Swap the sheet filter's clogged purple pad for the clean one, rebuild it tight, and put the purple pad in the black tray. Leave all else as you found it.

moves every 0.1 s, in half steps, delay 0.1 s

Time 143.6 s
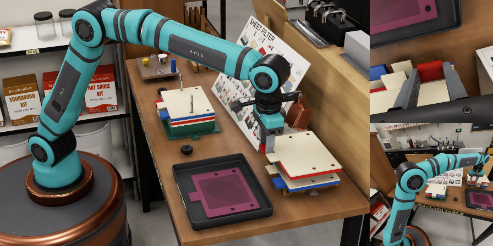C531 R546705546499600500478499597035

hold
hold
R498494501497500497500
hold
R487492501
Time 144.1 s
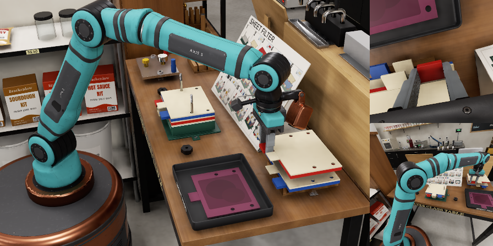C531 R546704546500600500478500597035

R467486499
R439474495
R411462493500500497500
R387454492
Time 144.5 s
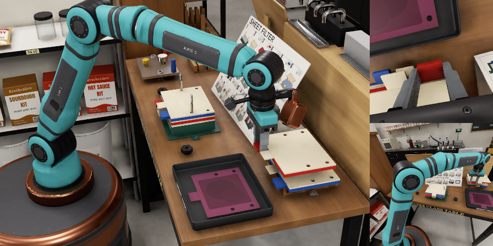C531 R540702545500600500478500597035

R373448492
R366446495
R364448499
R365450512
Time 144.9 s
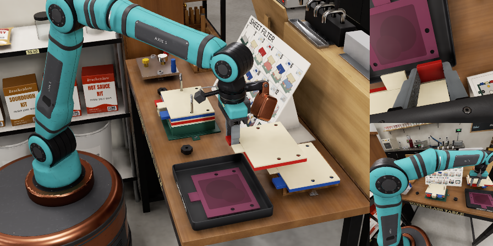C531 R520695544501600500478500597035

R368452531
R375454554
R383460576
R397466595
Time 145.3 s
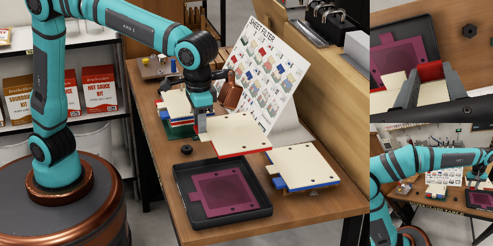C531 R499687549501600500478500597035

R415474612
R432482626
R447488634
R454490639
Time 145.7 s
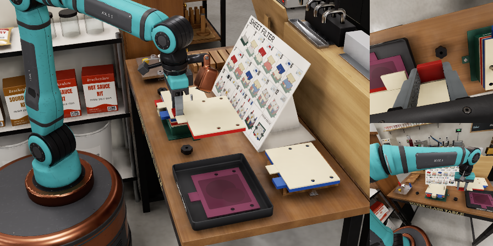C531 R485684567500600500478501597035

R461492641
R461492641
R462494642
R462494642503500497500
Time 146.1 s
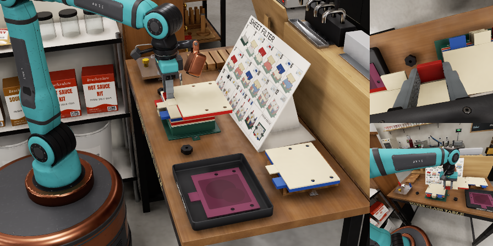C531 R478683590500600499478501597035

R462494642
R464494641
R467498635
R471506616
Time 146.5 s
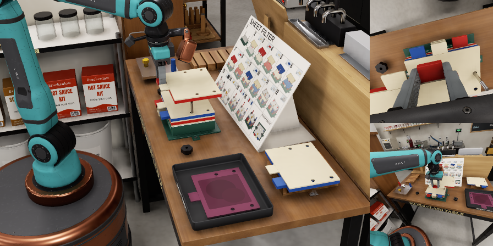C531 R472683613500600500478500597035

R477518586
R485520553
R494516527
hold
